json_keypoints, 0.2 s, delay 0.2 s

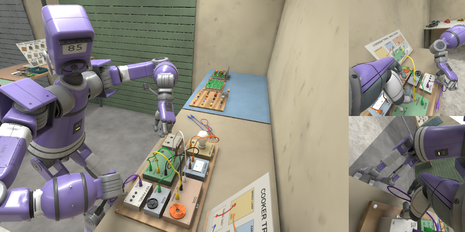R 353 -140 26, 19 47 -86, -93 37 0, 13, tips 17 27 107, 17 67 108, 6 43 74, -10 40 66. L 457 8 224, -25 -27 -93, -73 68 0, 13, tips 17 -27 107, 17 -67 108, 7 -44 74, -10 -40 66. Base. Camera 744 -580 694, -30 81 -50, 94 35 1
{"right": {"points": [330.6, -195.7, 129.9, 368.3, -145.9, 26.1, 337.5, -133.5, 26.2], "thumb": [17.5, 26.9, 106.9], "index": [17.3, 67.2, 107.8], "middle": [5.9, 43.0, 74.3], "ring": [-9.8, 39.9, 65.9]}, "left": {"points": [487.3, 40.9, 335.8, 444.8, 19.6, 224.4, 469.2, -3.1, 224.5], "thumb": [17.4, -27.0, 106.9], "index": [17.2, -67.2, 107.7], "middle": [6.6, -43.6, 73.9], "ring": [-10.2, -40.1, 65.8]}, "base": [0.0, 0.0, 0.000]}

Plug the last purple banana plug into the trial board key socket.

{"right": {"points": [331.0, -194.8, 127.9, 366.8, -144.2, 24.1, 340.2, -133.5, 24.2], "thumb": [17.5, 31.9, 106.9], "index": [17.3, 62.2, 107.8], "middle": [5.8, 43.2, 74.6]}, "left": {"points": [487.2, 40.7, 335.8, 444.6, 19.5, 224.4, 469.0, -3.4, 224.5], "thumb": [17.3, -26.8, 106.9], "index": [17.4, -66.3, 107.4], "middle": [6.3, -43.2, 73.3], "ring": [-10.4, -39.9, 66.2]}}
